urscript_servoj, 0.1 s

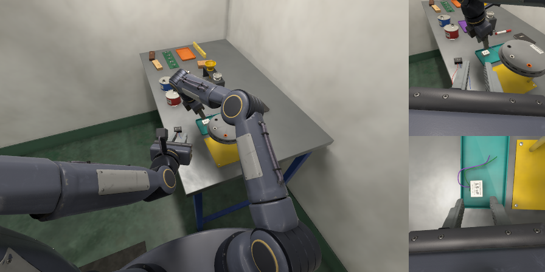R joints -5 69 19 43 -60 83 106, 673 -177 91, 8 -37 -93, -98 -20 0, 44. L joints -51 26 -8 133 37 -42 148, 440 -45 231, 85 -36 -38, -39 -92 0, 25. Torso joints 541. Camera 48 -21 700, 61 -17 -77, -27 -96 0
servoj([-0.0846, 1.2041, 0.3321, 0.7449, -1.0464, 1.4468, 1.8448]) # right
rq_move(153) # right
servoj([-0.8940, 0.4597, -0.1440, 2.3212, 0.6534, -0.7363, 2.5843]) # left
rq_move(197) # left
set_torso([0.541])

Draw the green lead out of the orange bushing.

servoj([-0.1203, 1.1602, 0.3294, 0.6826, -1.0199, 1.5329, 1.7865]) # right
